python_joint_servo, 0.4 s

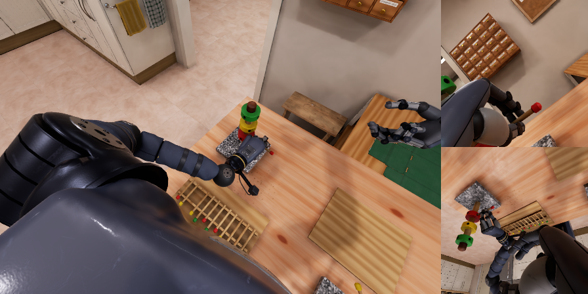R joints 77 32 -73 62 131 -94 113, 564 -80 417, -29 96 0, -30 -9 -95, 42, tips 15 18 125, 24 76 126, 7 75 125, -9 40 66, -21 39 59. L joints 22 42 -77 101 -62 -59 108, 505 145 127, 71 -4 -71, -70 12 -70, 3, tips 15 -38 125, 24 -56 126, 6 -56 126, -10 -43 56, -22 -42 51. Torso joints 806. Base. Head 38 59. Camera 104 41 762, 41 32 -86, 61 -79 0
right.servo_j([1.347, 0.564, -1.275, 1.076, 2.282, -1.647, 1.980])
right.gripper.move(0.042)
right.move_thumb(0.015, 0.018, 0.125)
right.move_index(0.024, 0.076, 0.126)
right.move_middle(0.007, 0.075, 0.125)
right.move_ring(-0.009, 0.040, 0.066)
right.move_little(-0.021, 0.039, 0.059)
left.servo_j([0.375, 0.725, -1.345, 1.758, -1.077, -1.025, 1.881])
left.gripper.move(0.003)
left.move_thumb(0.015, -0.038, 0.125)
left.move_index(0.024, -0.056, 0.126)
left.move_middle(0.006, -0.056, 0.126)
left.move_ring(-0.010, -0.043, 0.056)
left.move_little(-0.022, -0.042, 0.051)
torso.move(0.806)
base.move(0.000, 0.000, 0.000)
head.move(0.660, 1.030)

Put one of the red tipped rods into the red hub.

right.servo_j([1.347, 0.563, -1.275, 1.076, 2.281, -1.646, 1.981])
right.move_thumb(0.015, 0.018, 0.124)
left.servo_j([0.356, 0.720, -1.347, 1.707, -1.204, -1.046, 1.983])
left.gripper.move(0.000)
left.move_thumb(0.016, -0.049, 0.121)
left.move_index(0.022, -0.050, 0.124)
left.move_middle(0.005, -0.050, 0.124)
left.move_ring(-0.010, -0.042, 0.056)
left.move_little(-0.021, -0.041, 0.052)
